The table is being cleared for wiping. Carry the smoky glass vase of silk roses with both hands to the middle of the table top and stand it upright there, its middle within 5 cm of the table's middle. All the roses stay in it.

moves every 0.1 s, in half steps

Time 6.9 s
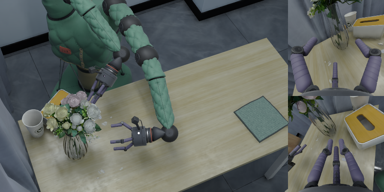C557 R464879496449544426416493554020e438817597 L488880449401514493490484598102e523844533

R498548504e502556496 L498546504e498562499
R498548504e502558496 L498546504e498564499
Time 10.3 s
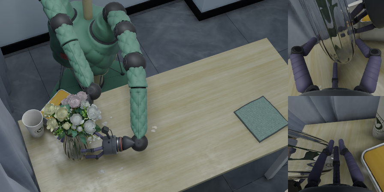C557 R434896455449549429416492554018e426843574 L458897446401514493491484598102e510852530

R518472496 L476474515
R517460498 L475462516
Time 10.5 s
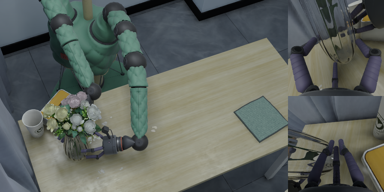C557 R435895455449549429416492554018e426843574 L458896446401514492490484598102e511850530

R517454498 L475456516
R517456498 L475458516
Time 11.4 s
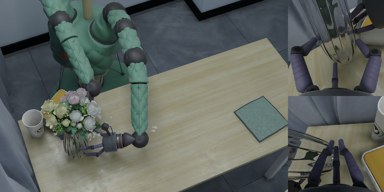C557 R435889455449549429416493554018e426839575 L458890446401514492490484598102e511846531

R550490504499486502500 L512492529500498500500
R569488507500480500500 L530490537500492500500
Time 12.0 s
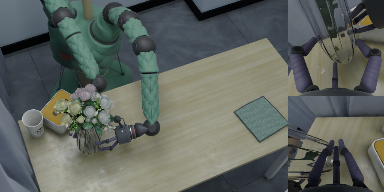C557 R450888457462549421408493539018e429837579 L474889452404514475473485595102e521833541

R654486525498454499500 L615488566500466500500
R659486528498454499500 L618488567500466500500
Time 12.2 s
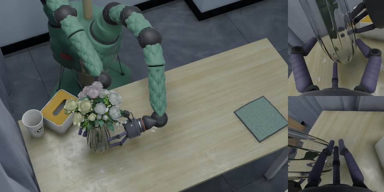C557 R460887459471549418405493529018e431836581 L485889456408514464462485591102e526827547

R660488531498454499500 L618490567500468500500
R663488535498454499500 L617490569500468500500
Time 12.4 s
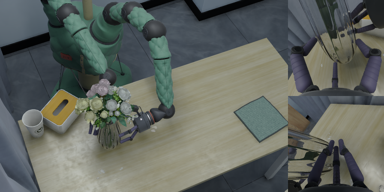C557 R471887461481549415402493518018e434835582 L496888461412514454452485586102e531822554

R664490537498456499500 L615492568500470500500
R664490542498456499500 L615492568500470500500
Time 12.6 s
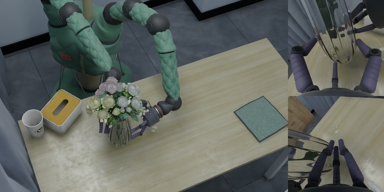C557 R482887463490549413401493507018e437834583 L507888466418514445443485581102e534819559

R663492544498458499500 L614494567500470500500
R663494548498458499500 L613496569500470500500
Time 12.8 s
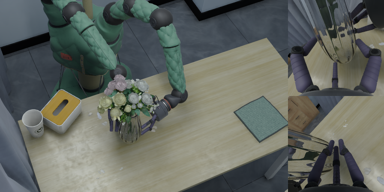C557 R491886465497549413400493499018e440835584 L515888469422514439437485576102e537816565

R663494551498458499500 L613496569500472500500
R664496553498460499500 L613498569500472500500
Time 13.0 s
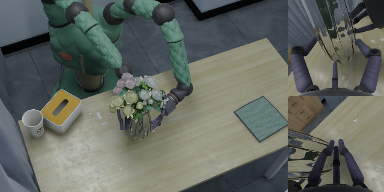C557 R505887468508549413401492487018e444835585 L529888476430514430428484568102e540814570

R664496558498460499500 L613498569500474500500
R663496560496462498500 L611498568500474500500
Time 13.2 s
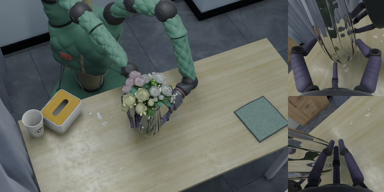C557 R516887471516550415403492478018e448836586 L539888481437514423422484561102e542813574

R658498561496464498500 L605498567498476499500
R649498561496466498500 L599498562498478499500
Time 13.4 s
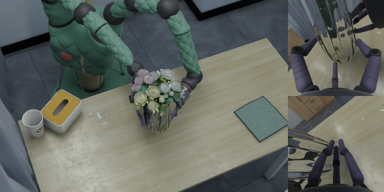C557 R525887474521549416405492471018e452838587 L547889485442514420418484556102e544812578

R635498558498470499500 L587498558500482500500
R623500554498472499500 L576500549500484500500
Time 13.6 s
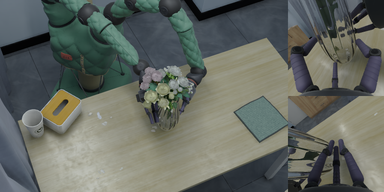C557 R537888478529549418408492462018e457840587 L558889492450514414414484548102e546812581

R605504549498476499500 L560504541500488500500
R590510543497480496500 L547510532500492500500
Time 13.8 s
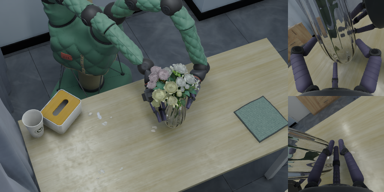C557 R545888481534549420410492457018e460842588 L565890496455514412411484543102e548813583

R569520537497484496500 L527520521500496500500
R552526530 L512528511
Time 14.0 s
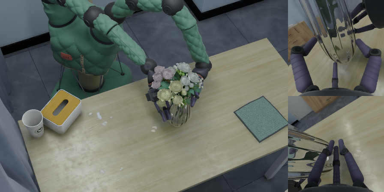C557 R550890483537549421412493454018e462844588 L569891498458514410410484540102e549814584

R537526524498492499500 L498528504
R525522520 L489524499
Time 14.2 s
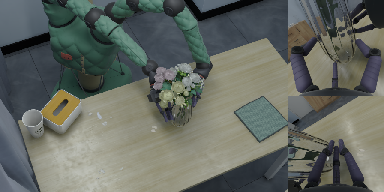C557 R551892483538549422412493453018e463847588 L571894499459514410409484539102e551816584

R519516519 L484518496
R517510518 L482512495
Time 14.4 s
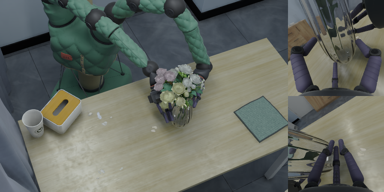C557 R552894483539549422412493452018e464848588 L572896499459514410409484538102e551817584

R516504517 L481506492498506499500
hold
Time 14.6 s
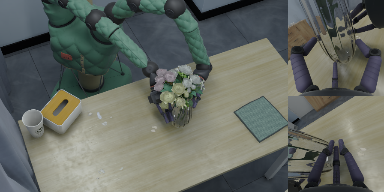C557 R552896484539549422413493452018e464849588 L572897500459514410409484538102e552818584

L481500492
hold
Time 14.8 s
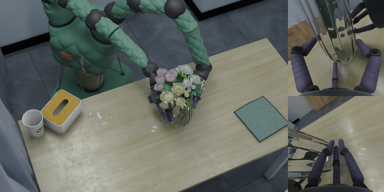C557 R552896484539549422413492452018e464849588 L572897499460514409409484538102e552818584

hold
R511500513 L484500496
R506500510 L489500499
R501500507 L494500503
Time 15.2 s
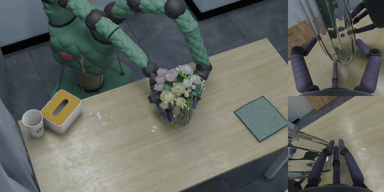C557 R552896484539549422413493452018e464849588 L572897499459513410409484538102e552818584

R493500505 L498498508
R486500506 L502498513
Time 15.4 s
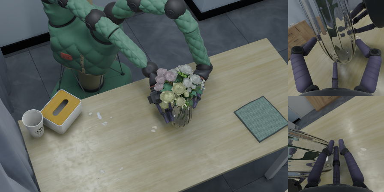C557 R552896484540549422413493451019e463848588 L572897500459513410409484539102e552819584

R477498508 L506496519
R462494516e475482509 L513492532
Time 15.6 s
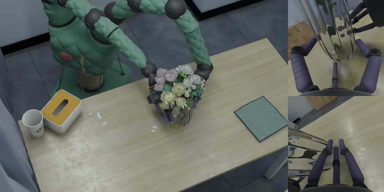C557 R551896484540549422413493451020e462847588 L572898501458514411410484540102e553819584

R447492526500500500540e461468518 L519486544
R434488547500500500540e447446531 L528482562
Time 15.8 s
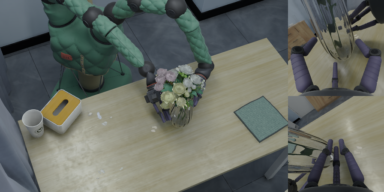C557 R548896485540549422413493451020e459845589 L573897503457514411410485541102e553818585

R428484563500500500540e445426536 L533480574
R422480579500500500540e436416548 L536476585
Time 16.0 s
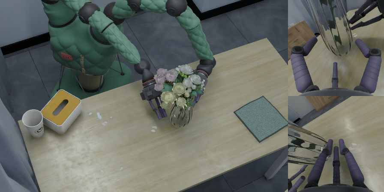C557 R542895489540548422413493451022e455840592 L576896509457514411410485541102e554818588

R417476587502500501540e431424556 L541472590
R421470585502500501540e432436559 L540468587
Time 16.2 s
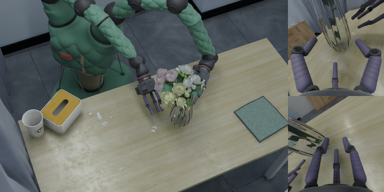C557 R536893496540548422413493451052e449833597 L579894516457514411410485541102e554817591

R426468579502500501540e436442557 L536468581
R441472564500500500540 L527472564
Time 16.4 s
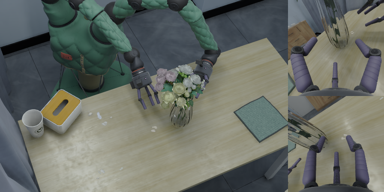C557 R530891502541548422413493450069e443829602 L582892522457514411410485541102e555815594

R457480547500500500533 L520480547
R473488529 L512486529
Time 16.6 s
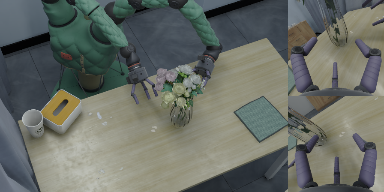C557 R526889506541548422414493450102e439826605 L584890526457514411410485541102e555815596

hold
hold
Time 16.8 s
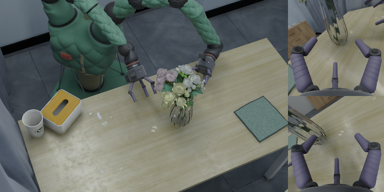C557 R525889508541548422413493450102e438825606 L585889528457514411410485541102e555815597

hold
hold
hold
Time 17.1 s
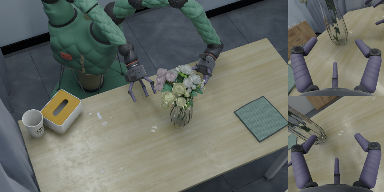C557 R525889508541548422413493450102e438824606 L585889528457514411410485541102e555815597

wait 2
L498498499
hold
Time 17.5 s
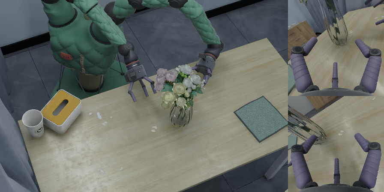C557 R525889508541548422413493450102e438824606 L585889528457514411410485541102e555815597

hold
L499496502
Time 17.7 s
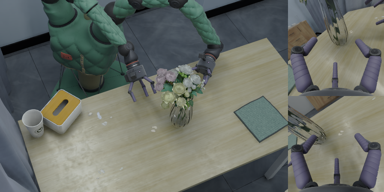C557 R525889508540548422413493450102e438824606 L585890528457514411410485541102e555815596

hold
hold
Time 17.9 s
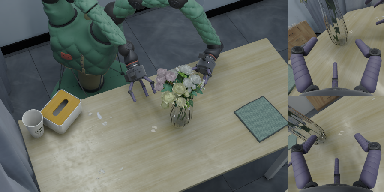C557 R525889508540548422413493450102e438824606 L585890528457514411410485541102e555815596

hold
hold
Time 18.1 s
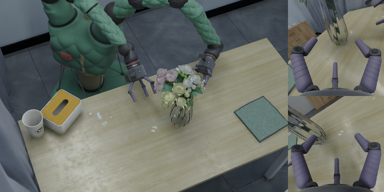C557 R525889508540548422413493450102e438824606 L585889528457514411410485541102e555815597

hold
hold
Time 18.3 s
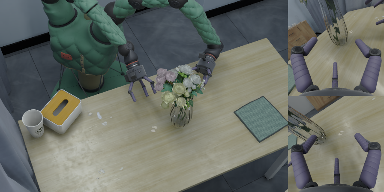C557 R525889508540548422413493450102e438824606 L585889528457514411410485541102e555815597

done
